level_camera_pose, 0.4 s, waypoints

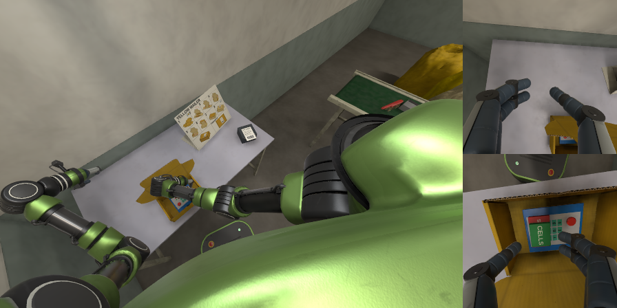R -270 897 267, -1 100 0, -74 0 -68, 58, tips 0 -38 145, 12 37 146, -12 38 146. L -614 636 251, -30 86 41, 76 -5 65, 30, tips 0 24 146, 12 -23 146, -12 -23 146. Base. Camera 1006, 0 87 50, 100 0 0
R433724317499600500426500432058t500500500i500500500m500500500 L346659313470586541576495565030t500500500i500500500m500500500 B500500500

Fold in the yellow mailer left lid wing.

R431718308467591474421458455046t500506500i500494500m500495500 L346659313469586541576495565030i500499500
